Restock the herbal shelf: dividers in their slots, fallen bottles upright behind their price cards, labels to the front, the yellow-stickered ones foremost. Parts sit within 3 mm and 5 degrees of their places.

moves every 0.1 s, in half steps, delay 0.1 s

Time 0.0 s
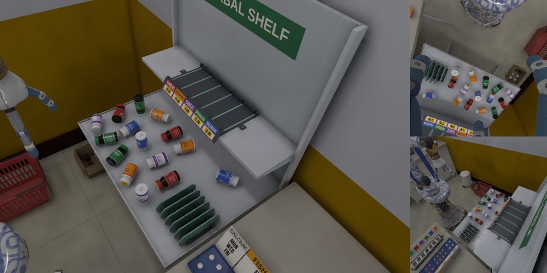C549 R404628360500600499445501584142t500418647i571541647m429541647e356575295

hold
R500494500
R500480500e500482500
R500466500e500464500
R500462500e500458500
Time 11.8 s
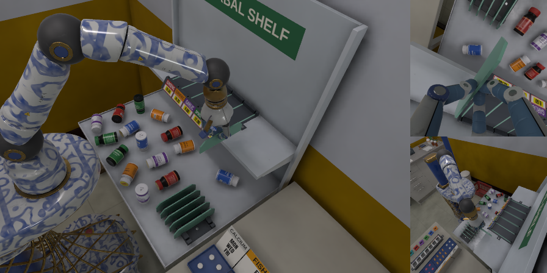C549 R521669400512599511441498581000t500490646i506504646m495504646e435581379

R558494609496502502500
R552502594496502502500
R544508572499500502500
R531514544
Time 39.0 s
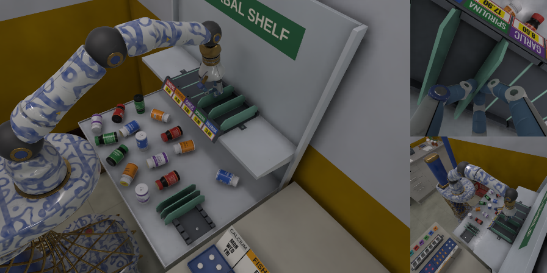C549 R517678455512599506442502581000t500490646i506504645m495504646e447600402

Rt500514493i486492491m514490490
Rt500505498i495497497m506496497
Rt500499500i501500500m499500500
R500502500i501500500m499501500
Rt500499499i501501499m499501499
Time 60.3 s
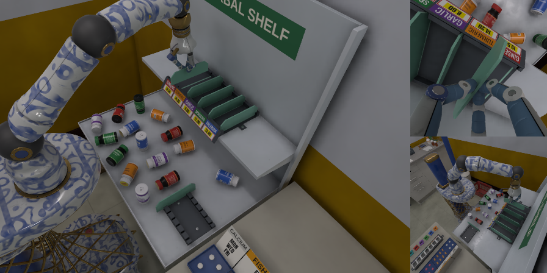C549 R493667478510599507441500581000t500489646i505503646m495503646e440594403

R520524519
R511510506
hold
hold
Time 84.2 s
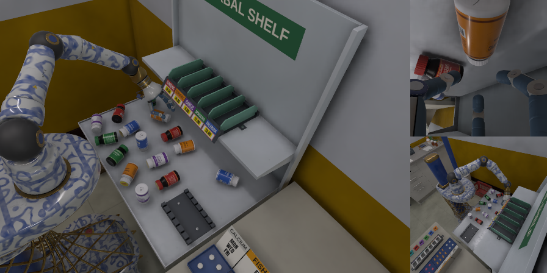C549 R473728481562576478565466568048t500462647i532519646m481510646e382634453

R484538507501504506500
R486538504501504506500
R499530502
R510520498499502502500
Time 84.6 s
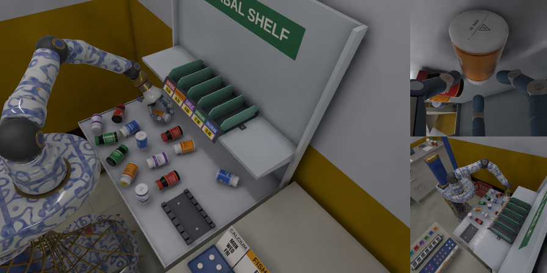C549 R470735482558578477568469566048t500462647i532519646m481510646e384639453

R508510496
hold
hold
hold
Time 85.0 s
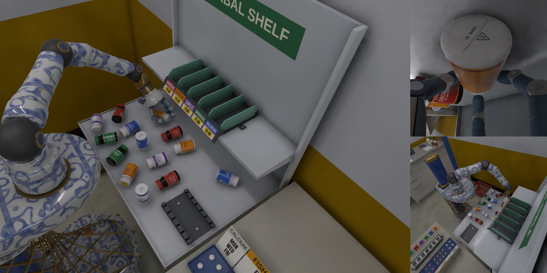C549 R472738482557578476569470566048t500462647i532519646m481510646e386642454

hold
Rt500503501i498499501
hold
Rt500504500
Rt500505499i497498500
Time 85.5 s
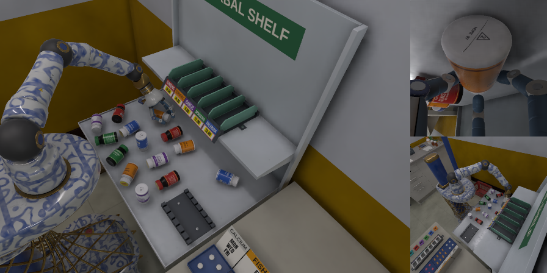C549 R472738482557578476569470566046t500464647i531518647m481510646e386642454

Rt500505500i497498500
Rt500504500i497498500
Rt500504500i497498500
Rt500504499i496498499
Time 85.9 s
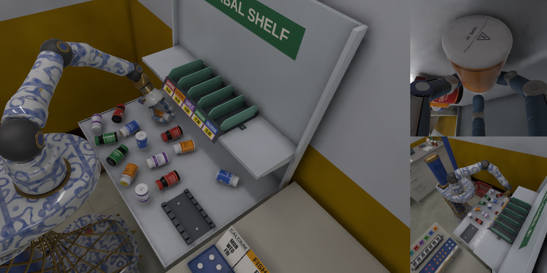C549 R472738482557578476569470566040t500470647i528516647m481510646e386641454

Rt500505499i496498499
Rt500506499i495498499
Ri496497499
Rt500505498
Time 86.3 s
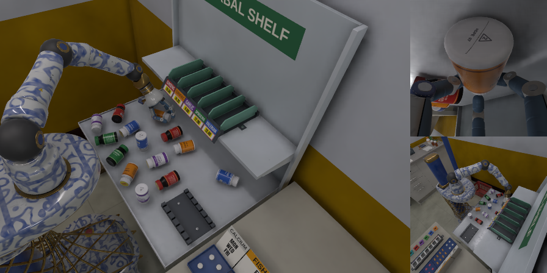C549 R472738482557578476569470566037t500473647i527517647m481510646e386642454

R498498499i497494499
R492490494
R483478489502498501500
R470466486505490509500
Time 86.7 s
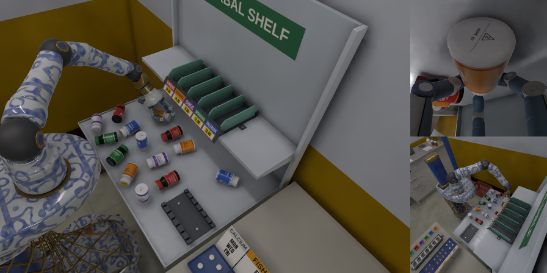C549 R471737482557578476569470566037t500474646i527517648m481510646e385640454

R460456485508480519500
R455448489510466532500
R453446495511456537500
R453444498510452526500
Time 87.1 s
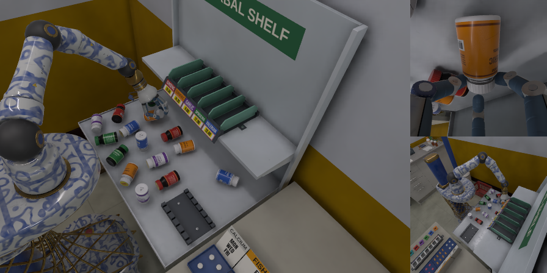C549 R462729479549587489562475575037t500474646i528517648m481510646e385620448

R456444497506454508500
R455446495506456487500
R457450493508460471500
R468462497510468472500
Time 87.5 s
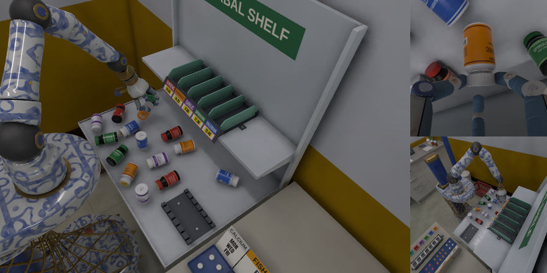C549 R452717479543590511533474591037t500474646i528516648m481510646e386599437

R488478505508478478500
R508496509505490488500
R515506513
R512506507
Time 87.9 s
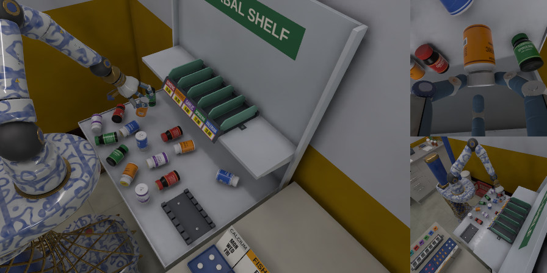C549 R449711480554581524511465593037t500474646i528516648m481510646e372599435

R503502503
hold
hold
R498508499502500491500
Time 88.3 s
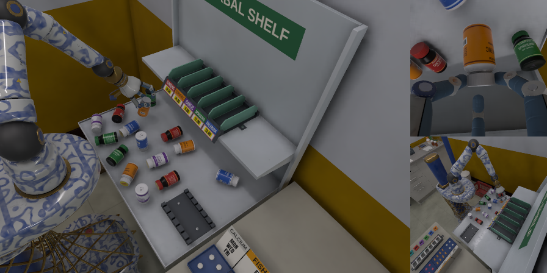C549 R450712481554581524511465593037t500474646i528516648m481510646e373600436

R497516497505500481500
R493528496508502471500
R493538496512502463500
R493540499512500466500
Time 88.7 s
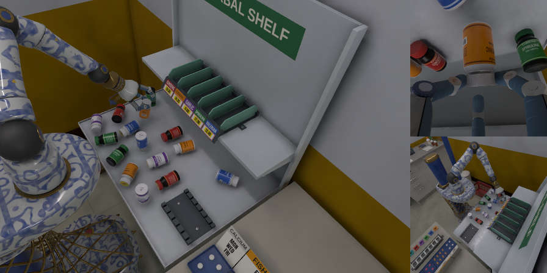C549 R450716481564572526507461592037t500474646i528516648m481510646e359612439

R496538499509500476500
R498532499505500488500
R500520500501500496500
R501510498
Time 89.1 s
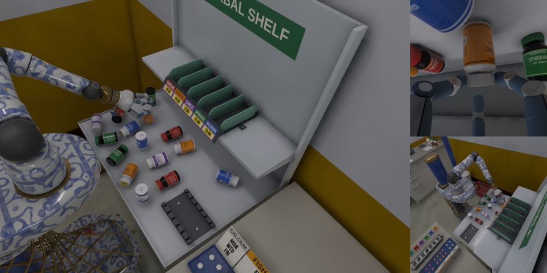C549 R449723481576558530499454589037t500474646i528516648m481510646e341638439

hold
hold
hold
Rt500497499i503502500
Rt500498499
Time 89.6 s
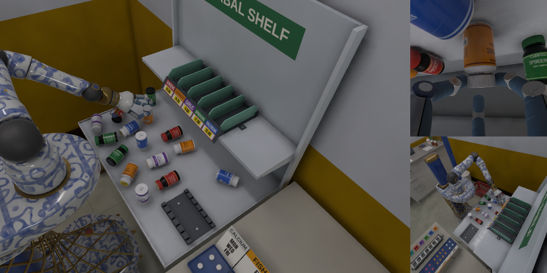C549 R449724481576557531499454589036t500475646i527517648m481510646e341639439

Rt500497499
R500500500t500496500i503501500
Rt500494501
Rt500493501i502500499
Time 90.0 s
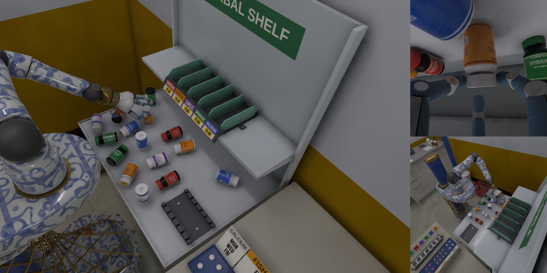C549 R449725481576557530499454589041t500471645i530519648m481510646e341640440

Rt500493501
hold
Rt500498501
hold
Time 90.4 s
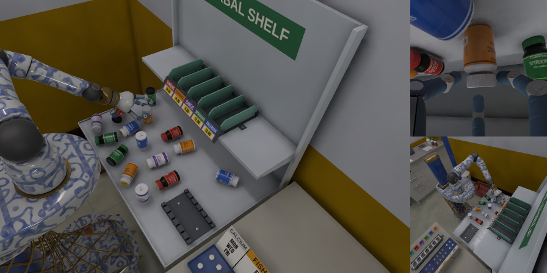C549 R449725481576557530499454589048t500463646i532519647m481510646e341640440

hold
R494490498
R487478494500502500500
R483472496497510503500
R480470502496520507500
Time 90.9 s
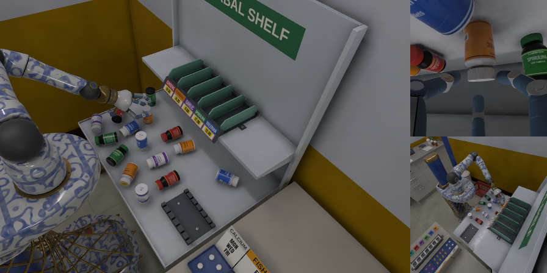C549 R447721480576558529500455589048t500463647i532519647m481510646e339637438

R487476510494536513500
R492482516495550519500
R492488522495562525500e550492531
R494490523498568527500e565504540
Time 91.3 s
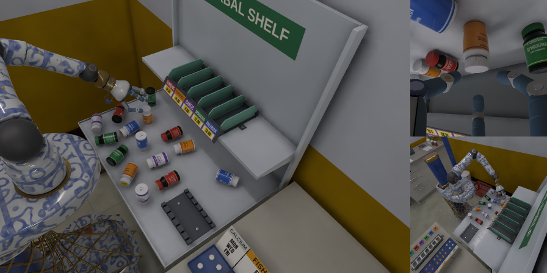C549 R444717482574567504533459585048t500463647i532519647m481510646e342630438

R497494523503570528500e584506546
R499496520506568528500e591510544
R500496516507560524500
R500496513508550519500
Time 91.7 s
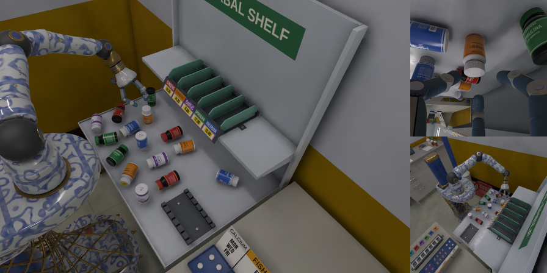C549 R443716486552581472578469555048t500463647i532519647m481510646e359632447

R500498510506536515500
R501500506505522509500
R502500501503512505500
R501500498502504501500
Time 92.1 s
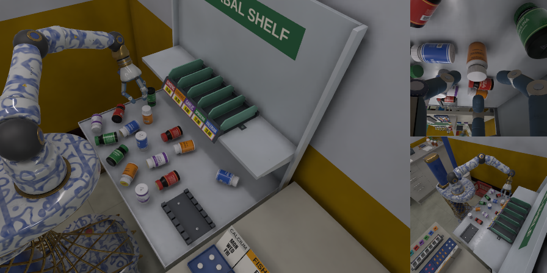C549 R442716488537586465591474533048t500463647i532519647m481510646e371633451

hold
hold
R508506491
R518516481
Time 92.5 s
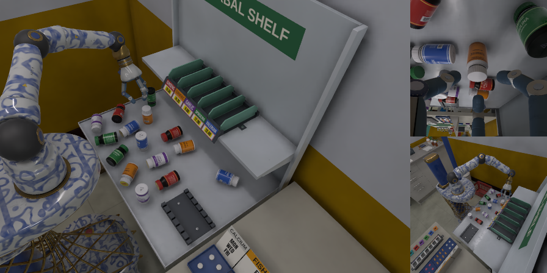C549 R442716487537586465591474532048t500463647i532519647m481510646e371632451

R526528472
R529536467
R524532473
R515524484
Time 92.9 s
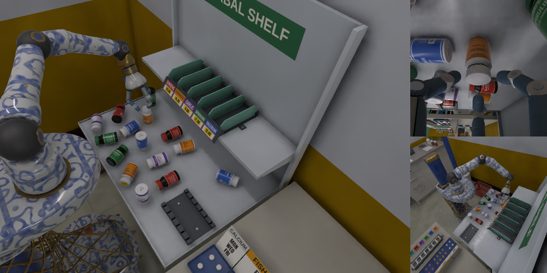C549 R448722481536586465591475532048t500463647i532519647m481510646e373633451

R508514494
hold
hold
hold
hold
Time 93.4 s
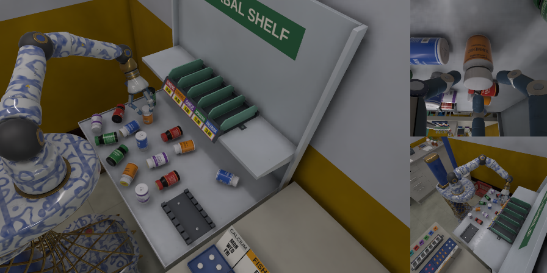C549 R449725480537586465591474532048t500463647i532519647m481510646e374635452

Rt500504500i497498500
Ri498498500
Rt500504500i498498500
Rt500504500i497498500
Rt500504500
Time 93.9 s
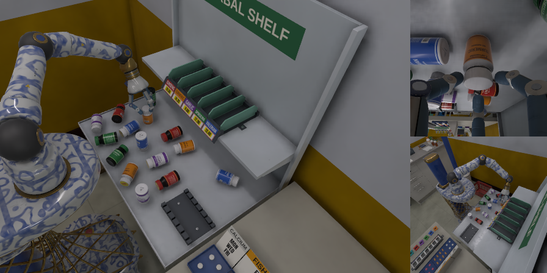C549 R449725480537586465591474532043t500467647i530517647m481510646e374635452

Rt500504500i497498500
Rt500504500i497498500
Rt500505500
Rt500505499i497498500
Rt500506499
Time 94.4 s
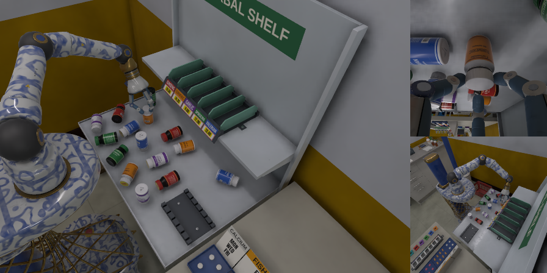C549 R449725480537586465591474532038t500472647i527516647m481510646e374635452

Rt500506498
Rt500506498i497495499
R501496498i497494499
R501486498t500504498
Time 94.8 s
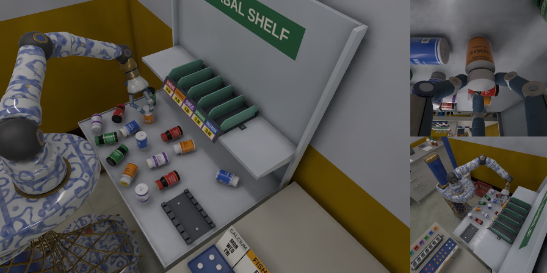C549 R449725480537586465591474532037t500475647i527518648m481510646e374635452

R501470498
R506444492500492500500e486464489
R514420483500484500500
R521402471501472498500
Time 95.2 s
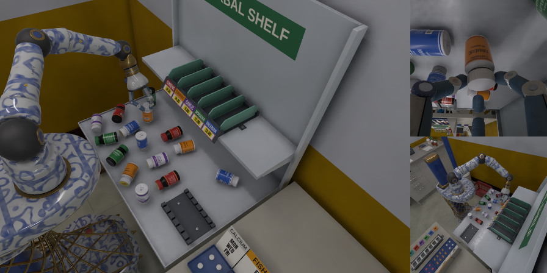C549 R450718479537586466590474535037t500475646i529517648m481510646e372630450

R530394460501464498500
R531390456500460500500
R534390455501458498500e495398437
R538392456501456498500e503402430
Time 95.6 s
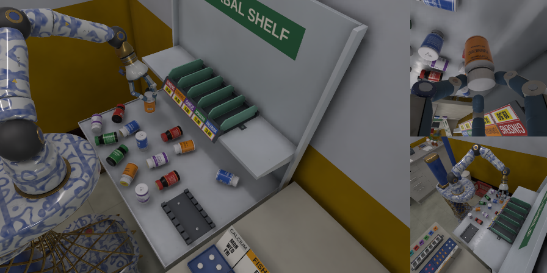C549 R456695471545587478579474556037t500475646i529517648m481510646e369608440

R540394460501456498500
R546398466501456498500
R555400470500456500500
R566404479500454500500
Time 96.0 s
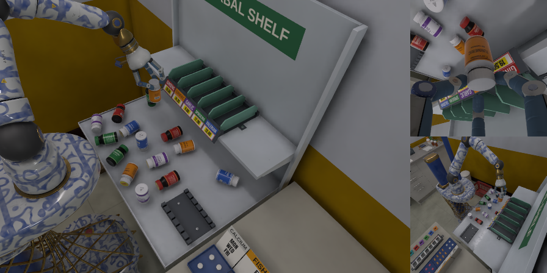C549 R465672463549587496555472579037t500475646i529517648m481510646e372586423

R577410488501454498500
R587424504503452500500
R593442522502452501500
R599464543502454501500e587518517
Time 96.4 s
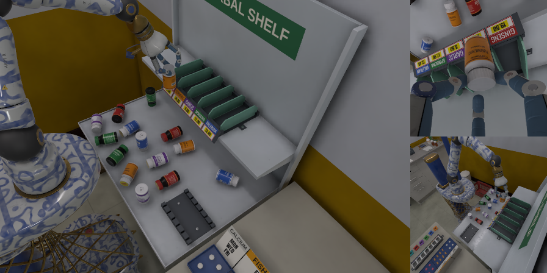C549 R481653461547587514524472593037t500475646i529517648m481510646e388574407

R600484558503456500500e592536539
R589504562503462500500e589546542
R571516555504472501500
R550518541504484501500
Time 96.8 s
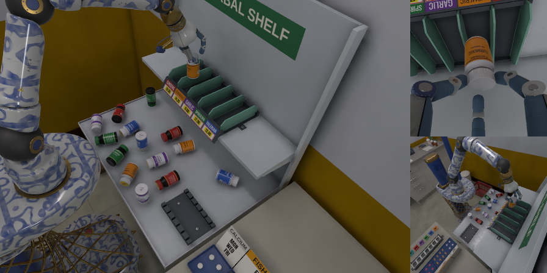C549 R502648472539588528493472596037t500475646i529517648m481510646e408581413

R528516526
R510510513
R502506504
R500502500
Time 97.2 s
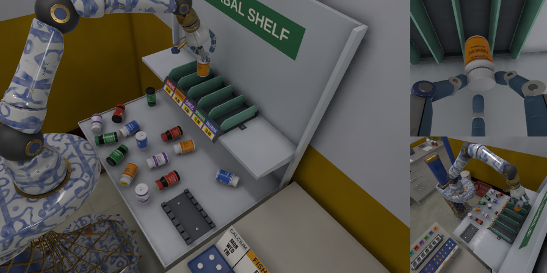C549 R510651478536587532487471595037t500475646i529517648m481510646e417587417

hold
R502502501
R507510504
R515522510
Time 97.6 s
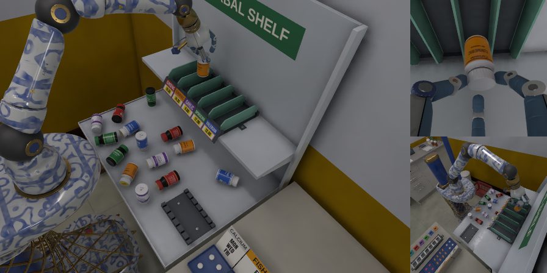C549 R510652478536587533487470595037t500475646i529517648m481510646e417588417

R526540519502500501500
R534550525503502503500
R532552521
R521546515
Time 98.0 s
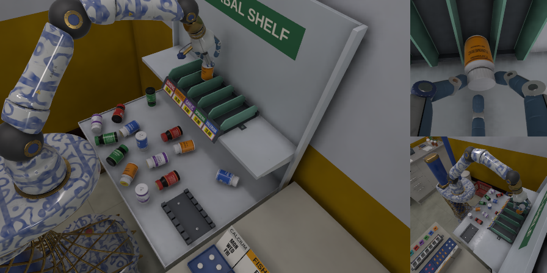C549 R515660482536587533488469594037t500475646i529517648m481510646e423594421

R509532508
R504520501
R500510500
hold
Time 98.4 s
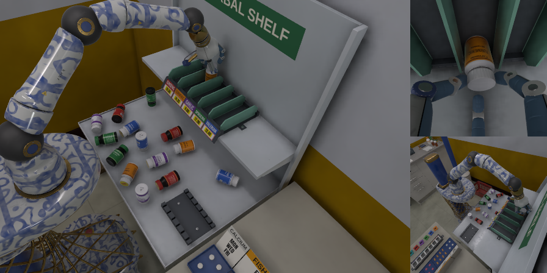C549 R519668484536587533488469594037t500475646i529517648m481510646e427598423

hold
hold
R500496500
R500492500
R500494500502500501500
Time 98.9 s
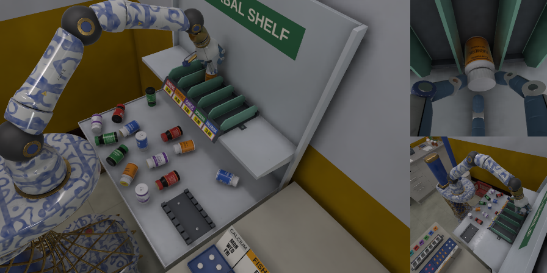C549 R518668484536587533488469594037t500475646i529517648m481510646e427598423

R499498502
hold
R499502502500498500500
R498504499
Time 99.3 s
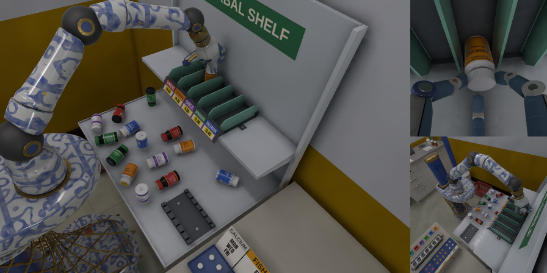C549 R518667484535587534488468594037t500475646i529517648m481510646e427598423

R500506497
hold
hold
Rt500496500i503502500
Rt500497499
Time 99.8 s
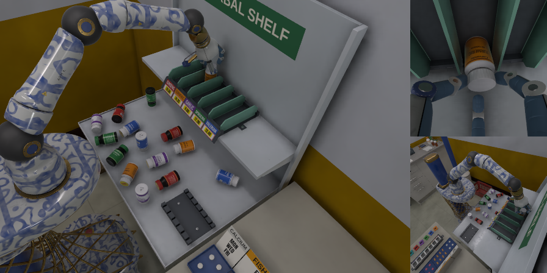C549 R518668484535587534487468594037t500475646i528517648m481510646e427598423

Ri503501500
Rt500496500i503501500
Rt500494501i502500499
Rt500493501
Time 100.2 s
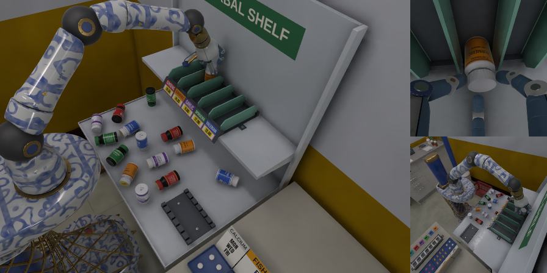C549 R518668484535587534487468594042t500471645i532519648m481510646e427598423

Rt500494501
Ri500500499
hold
Rt500499500
